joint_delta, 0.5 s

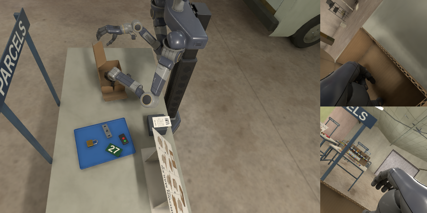R joints 81 -37 -106 133 -28 -57 -17, 459 -47 318, 64 9 -76, 76 11 65, 56, tips 15 11 124, 21 82 126, 4 83 126, -13 82 121, -27 85 109. L joints 48 48 -98 92 67 -51 -49, 430 45 18, 18 1 -98, -6 100 0, 21, tips 16 -23 124, 15 -73 125, 6 -44 74, -10 -40 66, -21 -39 59. Torso joints 597. Base. Camera 408 1045 1117, -22 -55 -80, -97 18 15

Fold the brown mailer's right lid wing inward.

R109618925559598676599501t500501500i500500500m500500500r500500500 L503493495485507508481508t499507501i500498501m500501500l500500500 B500500500
